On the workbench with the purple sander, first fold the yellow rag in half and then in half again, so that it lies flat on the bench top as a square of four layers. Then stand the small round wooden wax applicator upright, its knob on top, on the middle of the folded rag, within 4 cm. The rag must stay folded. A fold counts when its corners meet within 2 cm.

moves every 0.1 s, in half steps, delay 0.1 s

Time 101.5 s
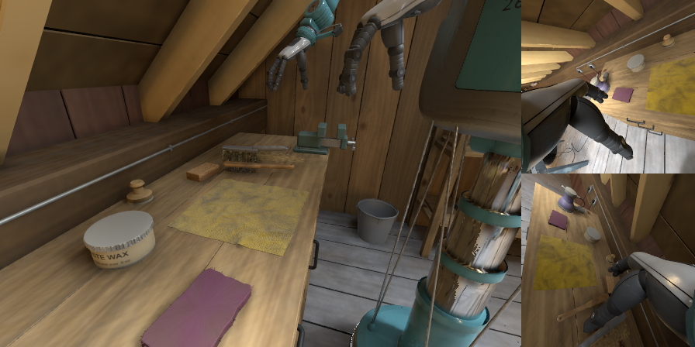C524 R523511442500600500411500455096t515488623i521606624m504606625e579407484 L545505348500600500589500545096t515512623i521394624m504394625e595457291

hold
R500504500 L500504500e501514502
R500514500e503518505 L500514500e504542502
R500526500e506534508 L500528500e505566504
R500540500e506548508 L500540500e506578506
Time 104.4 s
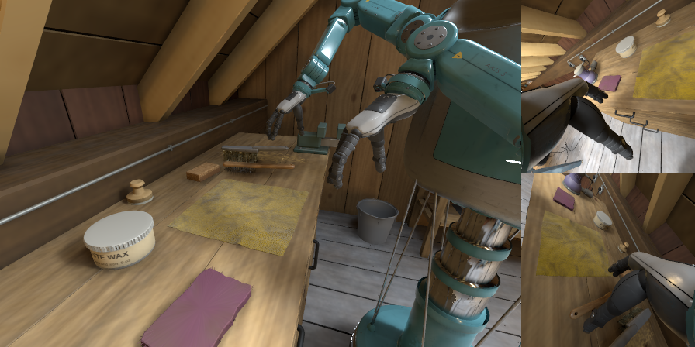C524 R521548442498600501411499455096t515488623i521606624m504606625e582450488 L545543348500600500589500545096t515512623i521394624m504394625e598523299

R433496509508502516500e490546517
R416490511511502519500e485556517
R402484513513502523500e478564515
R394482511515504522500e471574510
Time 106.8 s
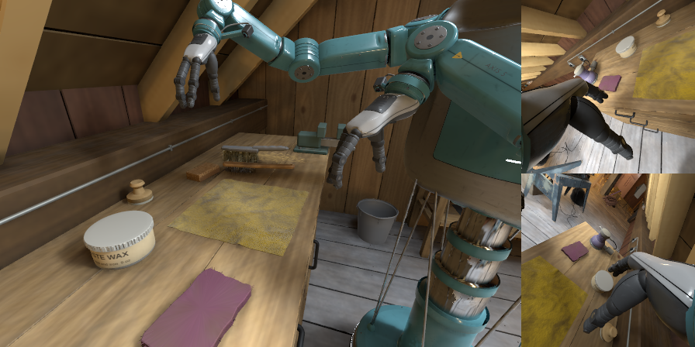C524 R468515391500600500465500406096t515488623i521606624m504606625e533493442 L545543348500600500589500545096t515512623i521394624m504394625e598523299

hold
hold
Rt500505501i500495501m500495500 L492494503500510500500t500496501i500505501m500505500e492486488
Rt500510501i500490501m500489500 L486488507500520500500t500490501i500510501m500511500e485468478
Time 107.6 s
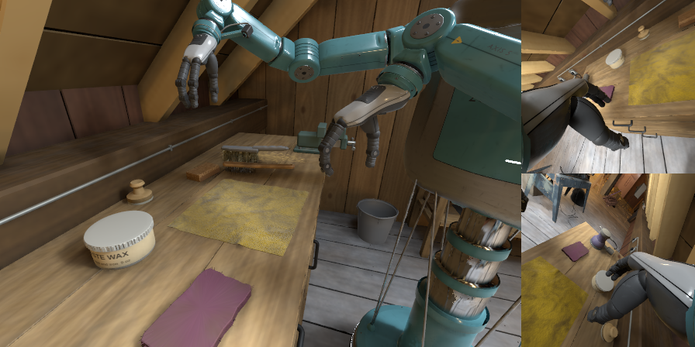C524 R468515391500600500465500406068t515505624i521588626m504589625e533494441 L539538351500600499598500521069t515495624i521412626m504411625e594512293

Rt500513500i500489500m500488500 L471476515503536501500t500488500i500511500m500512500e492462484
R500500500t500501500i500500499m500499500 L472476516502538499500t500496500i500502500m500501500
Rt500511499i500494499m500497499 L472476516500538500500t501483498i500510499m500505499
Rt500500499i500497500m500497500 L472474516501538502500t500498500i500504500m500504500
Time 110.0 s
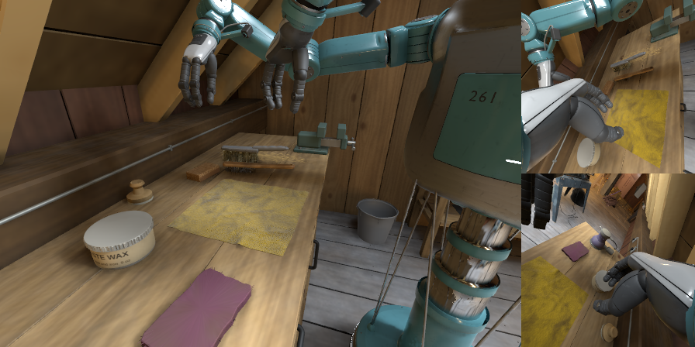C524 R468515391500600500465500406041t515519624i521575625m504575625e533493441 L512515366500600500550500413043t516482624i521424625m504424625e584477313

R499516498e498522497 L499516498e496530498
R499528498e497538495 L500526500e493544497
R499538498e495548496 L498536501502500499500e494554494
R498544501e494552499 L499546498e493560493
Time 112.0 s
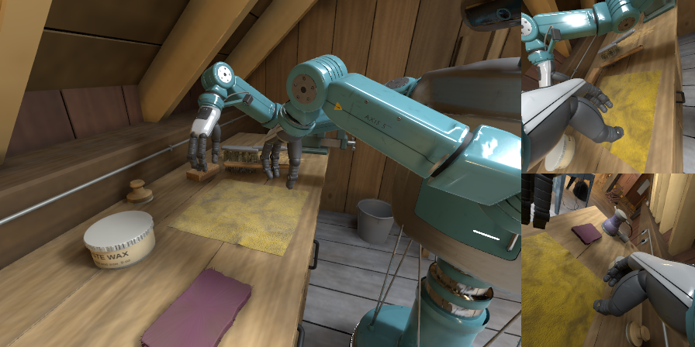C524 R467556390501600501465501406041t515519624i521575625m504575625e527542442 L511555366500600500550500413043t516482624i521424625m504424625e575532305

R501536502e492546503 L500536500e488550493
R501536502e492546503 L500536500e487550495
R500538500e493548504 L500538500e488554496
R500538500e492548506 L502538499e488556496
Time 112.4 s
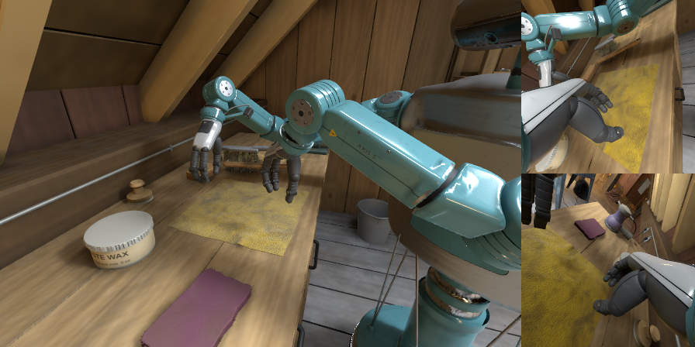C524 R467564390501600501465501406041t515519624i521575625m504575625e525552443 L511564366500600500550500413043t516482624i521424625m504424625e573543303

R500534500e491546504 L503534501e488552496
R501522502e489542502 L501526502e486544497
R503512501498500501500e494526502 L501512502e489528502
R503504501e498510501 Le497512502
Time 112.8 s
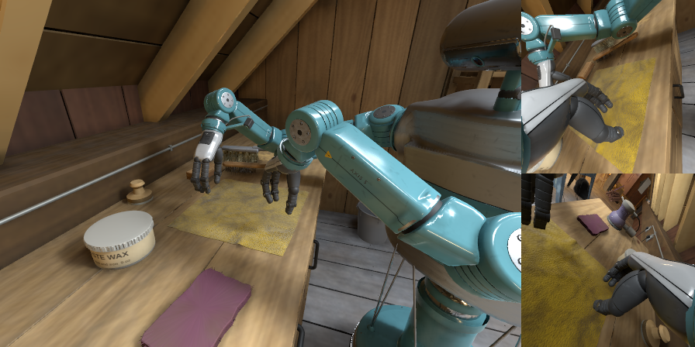C524 R468569391500600500465500406041t515519624i521575625m504575625e523560444 L512569366500600501550500413043t516482624i521424625m504424625e570552303

R503498501 L503498501498500501500
L501502502
hold
hold
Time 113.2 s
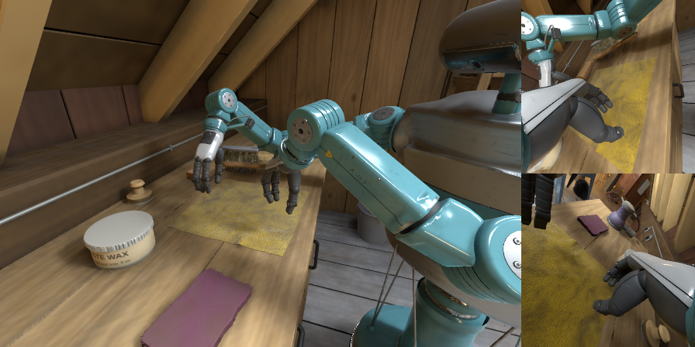C524 R468569391500600500465500406041t515519624i521575625m504575625e524560444 L512569366500600500550500413043t516482624i521424625m504424625e570552303

hold
Re501482519
Re504466534
R498500501e505462535
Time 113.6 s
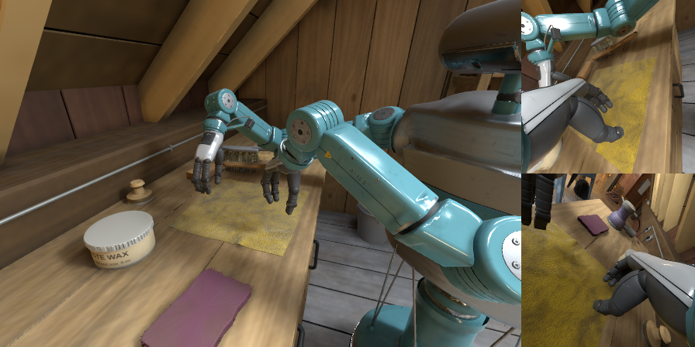C524 R468569391500600500465500406041t515519624i521575625m504575625e524557448 L512569366500600500550500413043t516482624i521424625m504424625e570552303

Re506462530
R500502500500500500500e506464527
Re507464524
Re507466522
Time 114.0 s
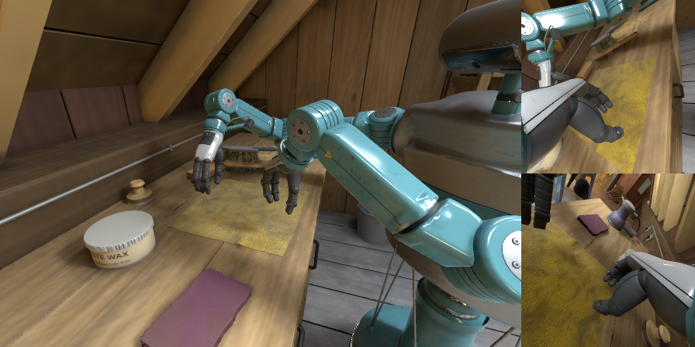C524 R468569391500600501465501406041t515519624i521575625m504575625e525549453 L512569366500600500550500413043t516482624i521424625m504424625e570552303

Re505464518
Re506466515
Re506472513
hold
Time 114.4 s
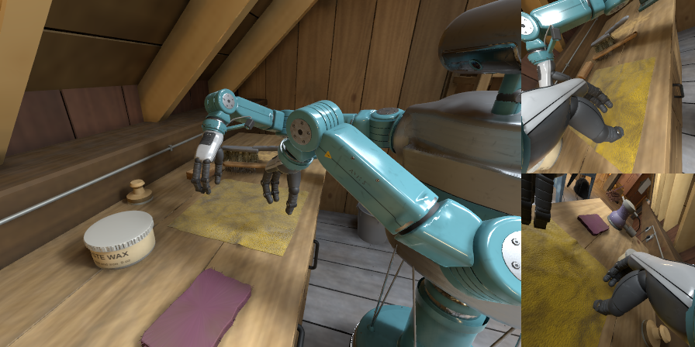C524 R468569391500600501465501406041t515519624i521575625m504575625e526542457 L512569366500600500550500413043t516482624i521424625m504424625e570552303

hold
hold
L495514496e500502493
L487530492e501500487
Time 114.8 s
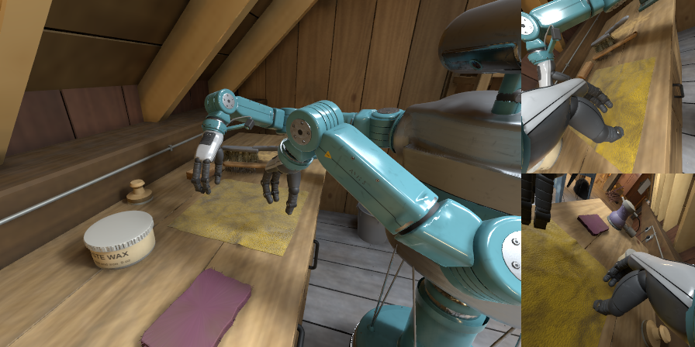C524 R468569391500600500465500406041t515519624i521575625m504575625e526542457 L512570366500600500550500413043t516482624i521424625m504424625e570552303

L481542489e502500484
L482546491e503502486
L487546495e503504486
L492540496e503502486
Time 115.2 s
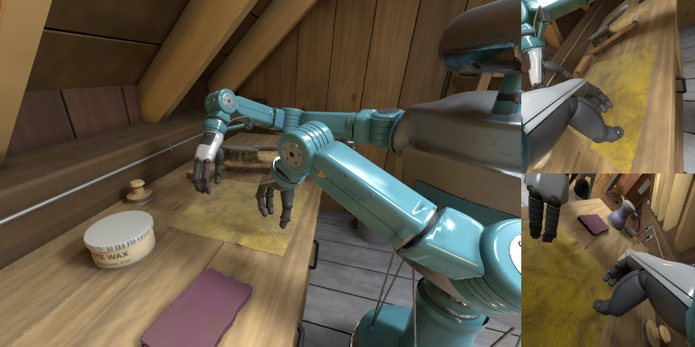C524 R468569391500600500465500406041t515519624i521575625m504575625e526542457 L508579364500600500550500413043t516482624i521424625m504424625e571553300

L496530498e502502489
L500520500e502502492
L500512500e501502494
hold
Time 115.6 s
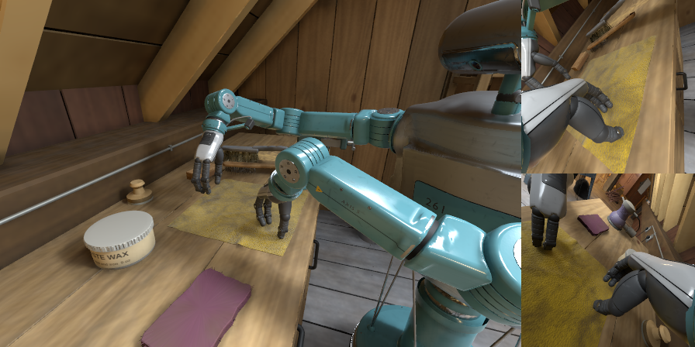C524 R468569390500600500465500406041t515519624i521575625m504575625e526542457 L508583364500600500550500413043t515482624i521424625m504424625e571553298

R498500501
hold
L501506497t499500500
L504506492
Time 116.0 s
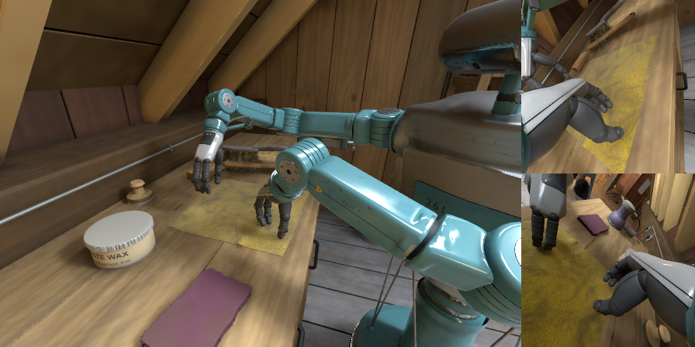C524 R468569391500600500465500406041t515519624i521575625m504575625e526542457 L508583364500600500550500413043t515482624i521424625m504424625e571553298

L509506484e506500477
L515506475e508494461
L519506468e509492453
L521506467e511490452
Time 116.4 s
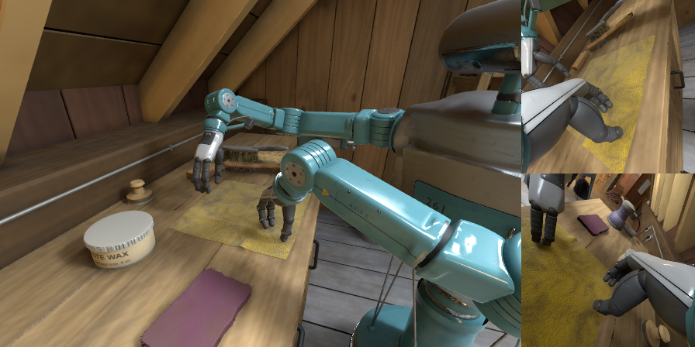C524 R468569391500600500465500406041t515519624i521575625m504575625e526542457 L510583360499600500550500413042t515481624i521424625m504424625e572552291

L521506467m500500501e512488453
L517506472t501502501e512488461
L513504477i500500501e509490470
L508486487501502497500e503486486
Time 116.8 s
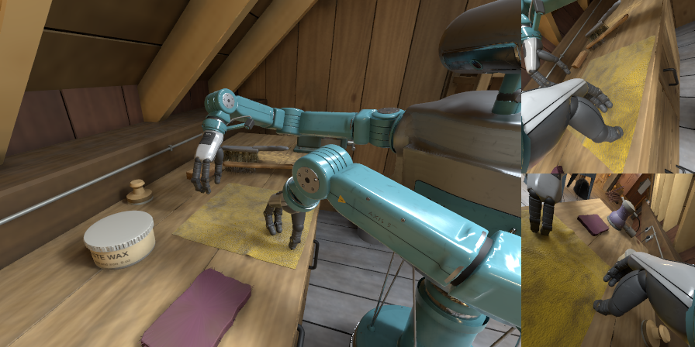C524 R468569391500600500465500406041t515519624i521575625m504575625e526542457 L514583354499600500550500413043t515482625i521424626m504423626e574549283

L505466497501504497500e498478497
R500500500 L510454510500516500500i500500499e493466507
L516458523500530500500t500499499m500500499e491460518
R500502500 L520470533500540500500e489460527
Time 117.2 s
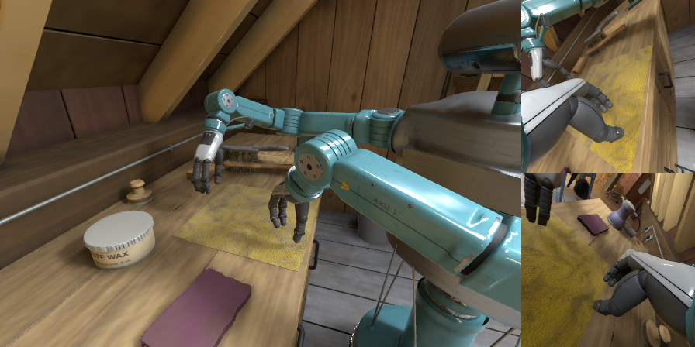C524 R468569391500600500465500406041t515519624i521575625m504575625e526542457 L516575356500600500539500408044t515483625i521424625m504424626e573542284

R500504500 L522482536500546500500e488464532
R500504500 L525488536500548500500e489468537
R500504500 L525488536500546500500e489468541
L522490536500544500500e491468547
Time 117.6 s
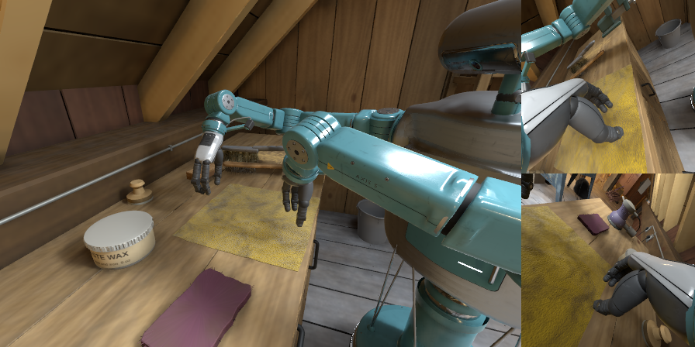C524 R468570391500600500465500406041t515519624i521575625m504575625e526542457 L521572363500600500506500400043t515482624i521424625m504424625e571535291

R500502500 L520490533499542498500e493470551
L515492526500534500500e495476542
R500502500 L512494518500524500500
L507496510500514500500
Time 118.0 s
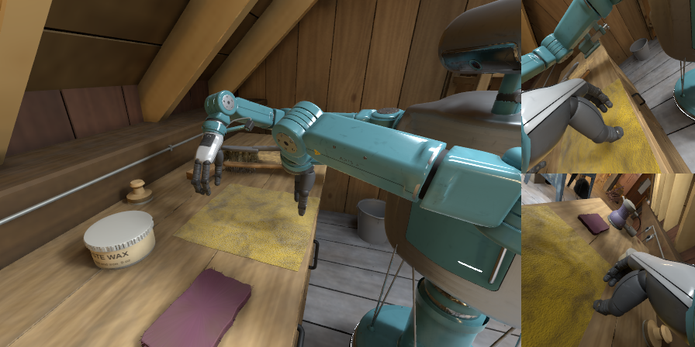C524 R468570391500600500465500406041t515519624i521575625m504575625e526542457 L525570369500600500480500402043t515482624i521424625m504424625e569530300

R500502500
hold
hold
R499520503 L498522501
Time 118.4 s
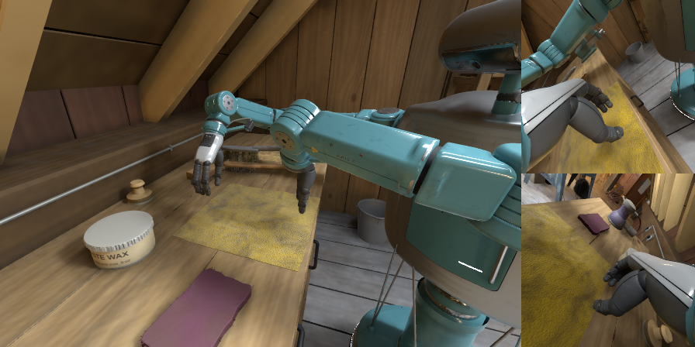C524 R468570391500600500465500406041t515519624i521575625m504575625e526542457 L525570370500600500478500402043t515482624i521424625m504424625e569530301

R499542506 L498544501
R497556507500502500500 L499556503500502500500
R498554504 L498554501
R499544503 L499544503
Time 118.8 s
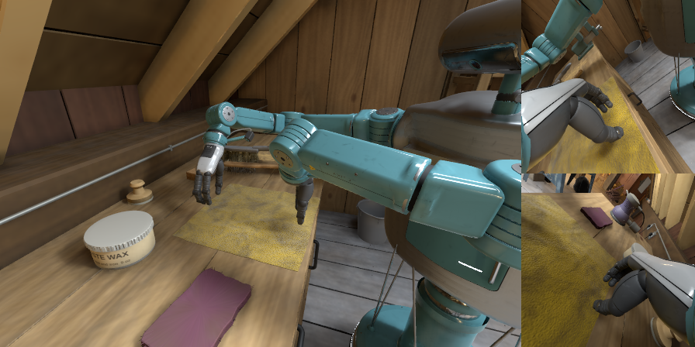C524 R467580392500600500464500407041t515519624i521575625m504575625e528545459 L525580370500600500477500403043t515482624i521424625m504424625e569536301

R500532500 L500530500
R500516500 L500516500
hold
hold
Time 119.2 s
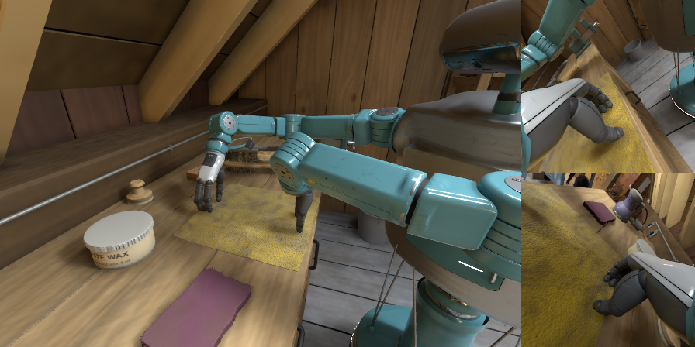C524 R467584392499600500464500407041t515519624i521575625m504574625e528546459 L525584370500600500477500403043t515482624i521424625m504424625e569538301

R503508501t501503500i500498500m500498500 L502508499t500498501i500502501m500502501e501494494
R504506499t501505500i500496500m500495500 L503506498t500496501i500504501m500504501
R504506499 Li500504500m500504500
Rt500504500i500496500m500496500 Lt501494500i500506500m500505500
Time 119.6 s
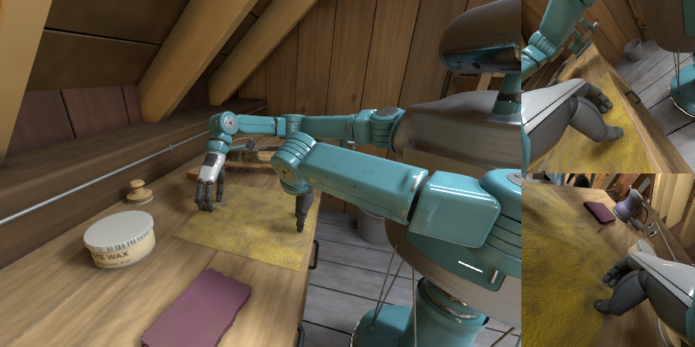C524 R468584392499600500464500407034t515522624i521572625m504571625e529546459 L525583370500600501477500403039t514481625i521427626m504427625e569537301

Rt500504500i500496500m500496500 L501508497t501494500i500506500m500505500
Ri500496500m500496500 Lt501494500i500505500m500505500
Rt500504500i500496500m500496500 Lt501493500i501506500m500505500
Rt500504500i500496500m500496500 Lt501493500i501506500m500505500
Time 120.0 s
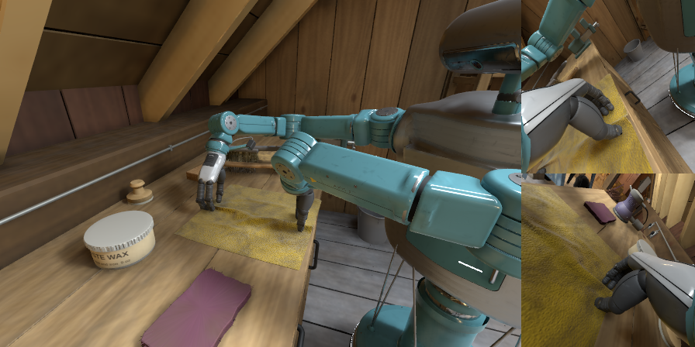C524 R468584391500600500464500407027t515525624i521567625m504566625e529546459 L525583370500600500477500403029t514478625i521433626m504433625e569537300

Rt501504500i500496500m500496500 Lt501492499i500506500m500505500
Rt501505500i500496500m500496500 Lt501491499i500506500m500505500
Ri500496500m500496500 Lt501492499i500506500m500505500
Rt500505500i500496500m500496500 Lt500495500i500506500m500505500
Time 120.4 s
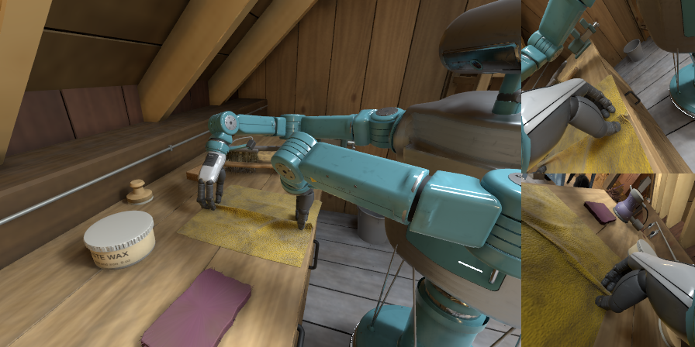C524 R468584392500600500464500407018t515528624i521562625m504561625e529546459 L525583370500600500477500403014t515469624i521440626m504440625e569537300

Rt500505500i500496500m500496500 Lt500496500i500507500m500505500
Rt500505500i500496500m500496500 Lt500495500i500507500m500505500
Rt500506500i500496500m500495500 Lt500495500i500503499m500505500
Rt500506500i500496500m500495500 Lt500495500i500500499m500506500
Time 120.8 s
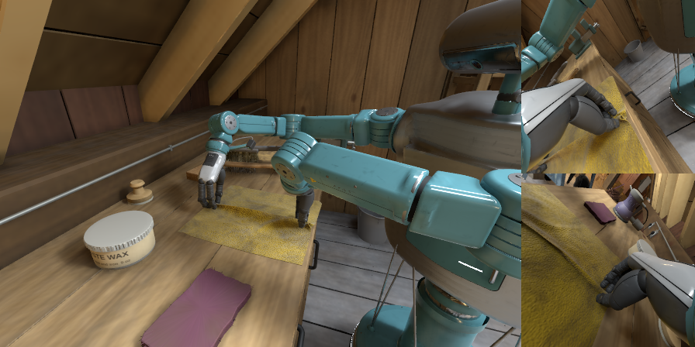C524 R468583392500600500464500407009t515532625i521557625m504556625e529546459 L525583370500600501477501403003t515464625i521446626m504446626e569537300

Rt500506499i500495500m500495500 Lt500494500i500499499m500506500
R499508498t500507499i500495500m500495500 Lt500494500m500506500
Rt500505500i500494500m500495500 Lt500492499m500501499
R500506500t500501500i500494499m500495500 L498508497t500492497i500504499m500503498
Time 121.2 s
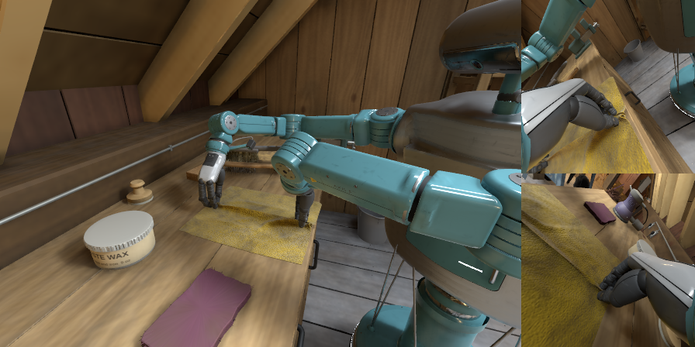C524 R468583391500600500464500407000t515537625i521552626m504550626e529546459 L525583370500600500477500403000t515462626i521445625m504450626e569537300

R498500501502500499500t500502500m500498500 L499500498t501485494i499509497m500505497
R499490503t501511497i499493498m500497498 L500490500502500499500t502479491i499513495m501508496
R499476503503500498500t501519494i499489496m500495497 L503476501503500501500t502478491i499513495m501508496
R501464504t502524491i498485494m501493496 L506466501506500501500i499512495
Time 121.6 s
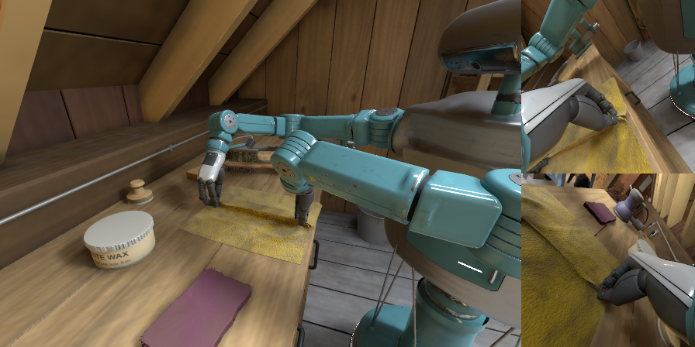C524 R468581392501600502464502407000t515538625i521551626m504548625e528546459 L525581370500600501477501403000t515459624i522448625m504450625e569536300

R501462502504500499500 L504464502
R499468503 L502468503503500501500
R498480501502500499500 L501480502
Ri503485494 L502494499
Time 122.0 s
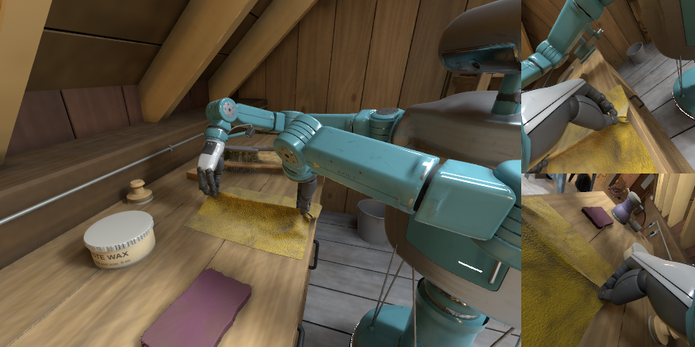C524 R468575392501600504464504407000t515538625i517551625m505548625e527543457 L526574371499600503477503403000t515459624i522448625m504450625e569534299

R500500500 L500500500502500499500
L500502500
hold
hold
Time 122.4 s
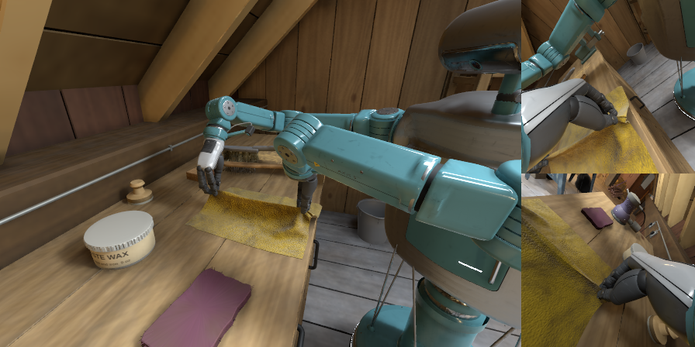C524 R468574392501600504464504407000t516538625i521551626m505548625e527543457 L526574371500600504477504403000t515459624i522448625m504450625e569534299

R502480511502500499500e502484503 L504478509503500501500e502482499
R507458522506500498500 L509456520507500503500e503464501
R513440530508500497500 L513442530509500503500e506458501
R514436534508500497500 L514436532511498505500
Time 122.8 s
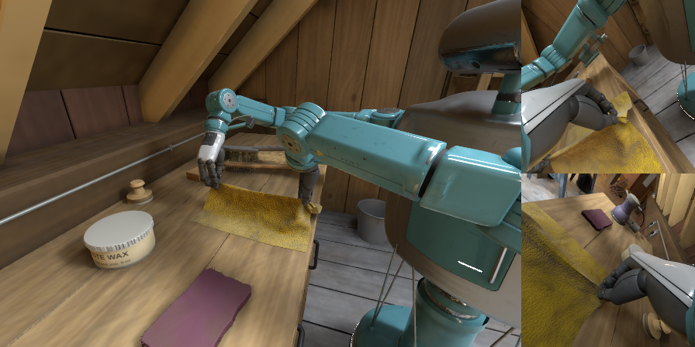C524 R470567396503600507464508407000t516538625i521551626m505548625e527539458 L528567374498600508477508403000t515459624i522448625m504450625e570528299

R511434534509500496500 L514434534512498504500e507462500
R512432533509500496500 L515432533512500504500e506460506
R512432528509500496500 L515434529512500504500e507468503
R508442519511500495500 L508444519514500503500e508472497
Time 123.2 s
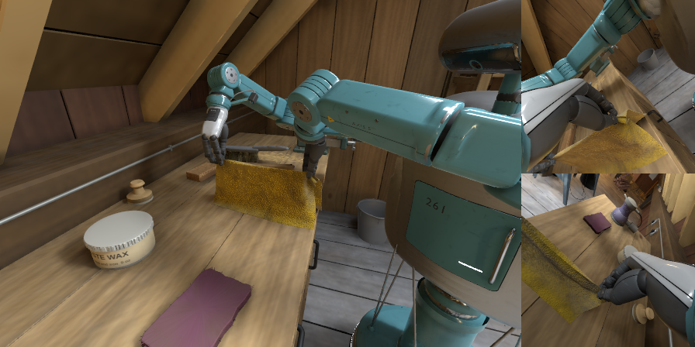C524 R473552404505599513465514408000t516538625i521551626m505548625e527534457 L531552382495598517477515404000t515459624i522448625m504450625e571520299

R494482487509500496500 L494482487513500501500e508492476
R484524458508500497500 L483524456
R478550442506500498500 L478550442506500498500
R477554441504500499500 L478554442506500498500
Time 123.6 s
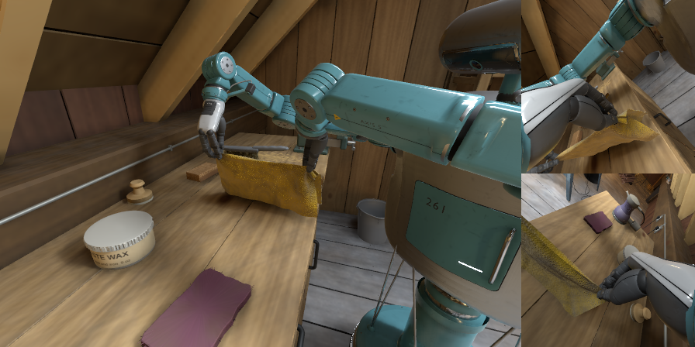C524 R470554397508598519465521409000t516538625i521551626m505548625e523533450 L528554375495597523478522405000t515459624i522448625m504450625e572523293

R479552444504500499500 L479552444
R480554446504500499500 L479554444503500498500
R479556447504500499500 L479556444e505534472
R477554445 L479554447503500498500
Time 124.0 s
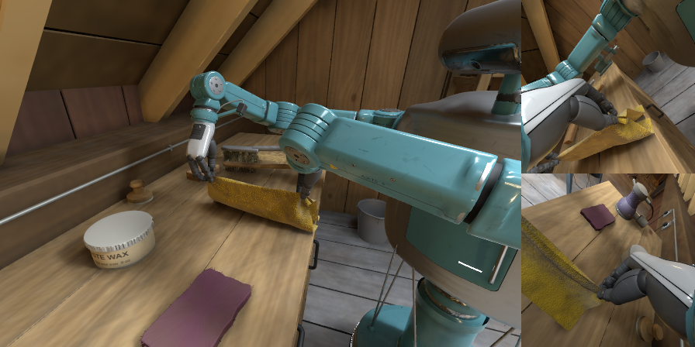C524 R466566386509597523465524409000t516538625i521551626m505548625e518536440 L524566364496596526478525406000t515459624i522448625m504450625e572532286

R480554446502500499500 L479552447
R481554447504500499500 L481554447503500498500
R481550450504500499500 L481550450
R484542458 L484542458503500501500
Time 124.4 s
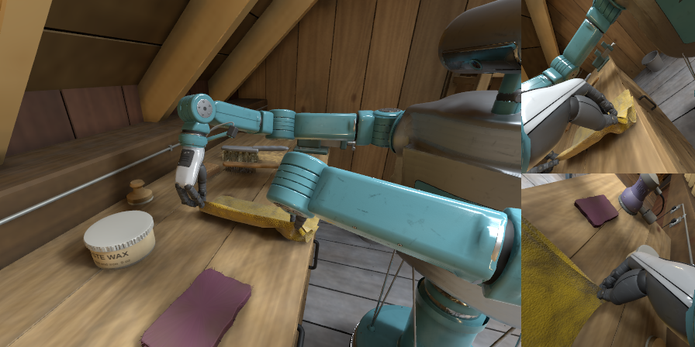C524 R461577374510596525466527410000t516538625i521551626m505548625e516540429 L519577352497596529478528406000t515459624i522448625m504450625e573540282

R488534467502500499500 L488532467
R492524477 L492524477502498499500
R495512486501500502500 L495514486
hold
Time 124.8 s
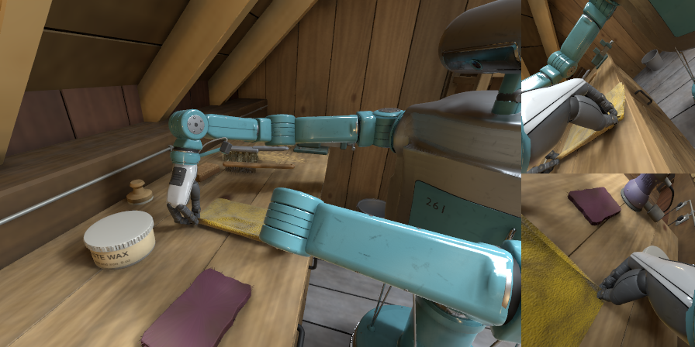C524 R459582369510596526466528410000t516538625i521551626m505548625e515541423 L517582347497595530479529407000t515459624i522448625m504450625e574544281

hold
hold
R502488511 L502488511
R507474522498500501500 L507472522498502501500
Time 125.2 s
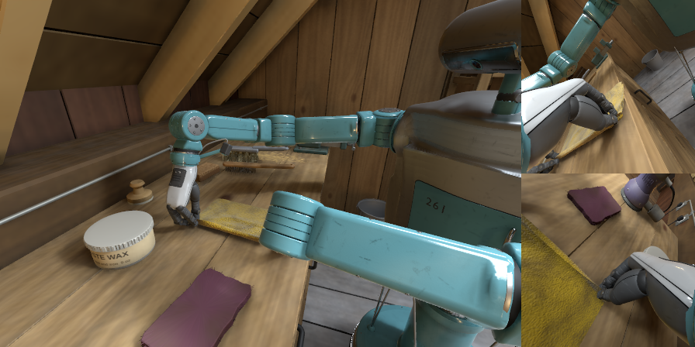C524 R460582370510596527465528411000t516538625i521551626m505548625e515541424 L517582348497595530479529407000t515459624i522448625m504450625e574543281

R512458533496500501500 L514458534497502502500
R514450539496500501500 L517452539496500501500
R517446544496500501500e508476548 L517446544
R517444546 L517442546497500502500
